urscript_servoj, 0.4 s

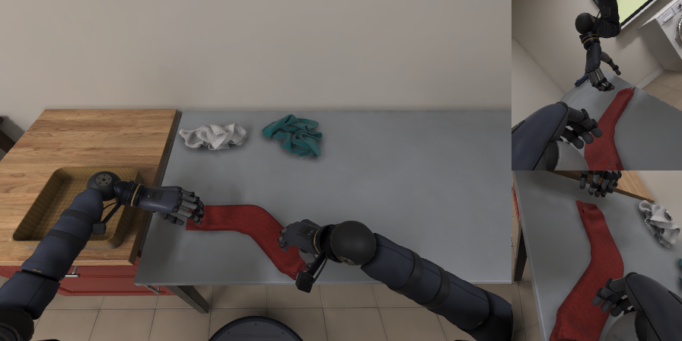R joints 12 42 -50 134 26 -76 22, 324 -103 874, -11 -9 -99, 74 66 -14, 58, tips 15 10 124, 21 83 125, 4 83 125, -13 84 122, -28 86 109. L joints 12 37 -16 88 103 -84 -87, 419 185 877, -4 -47 -88, 8 88 -47, 49, tips 15 -15 124, 21 -79 125, 4 -79 125, -12 -79 122, -28 -82 109. Torso joints 773. Base. Head 0 52. Camera 125 0 1477, 62 0 -79, 0 -100 0
servoj([0.2017, 0.7337, -0.8740, 2.3328, 0.4473, -1.3349, 0.3856]) # right
rq_move(102) # right
set_thumb([0.015, 0.010, 0.124]) # right
set_index([0.021, 0.083, 0.125]) # right
set_middle([0.004, 0.083, 0.125]) # right
set_ring([-0.013, 0.084, 0.122]) # right
set_little([-0.028, 0.086, 0.109]) # right
servoj([0.2030, 0.6388, -0.2790, 1.5371, 1.7965, -1.4674, -1.5154]) # left
rq_move(124) # left
set_thumb([0.015, -0.015, 0.124]) # left
set_index([0.021, -0.079, 0.125]) # left
set_middle([0.004, -0.079, 0.125]) # left
set_ring([-0.012, -0.079, 0.122]) # left
set_little([-0.028, -0.082, 0.109]) # left
set_torso([0.773])
set_base([0.000, 0.000, 0.0000])
set_head([0.0016, 0.9074])

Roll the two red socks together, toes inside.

servoj([0.2201, 0.7094, -0.8783, 2.3143, 0.4496, -1.3468, 0.3808]) # right
rq_move(101) # right
set_thumb([0.015, 0.011, 0.124]) # right
set_little([-0.028, 0.085, 0.109]) # right
rq_move(122) # left
set_index([0.021, -0.080, 0.125]) # left
set_ring([-0.012, -0.080, 0.122]) # left
set_base([0.000, 0.000, 0.0003])
